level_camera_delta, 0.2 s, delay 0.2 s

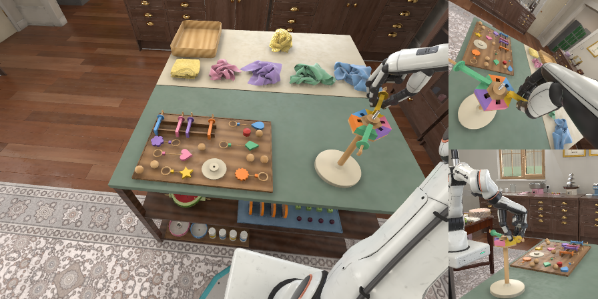R 482 447 538, -1 100 6, -81 -5 58, 6, tips 20 52 176, 32 78 178, 8 79 177, -15 61 80, -31 59 73. Base. Camera 1513, 0 79 62, 100 0 0

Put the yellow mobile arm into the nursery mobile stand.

R503506500498500506494t506535485i497481492m499484492r500500500l501500500 B500500500
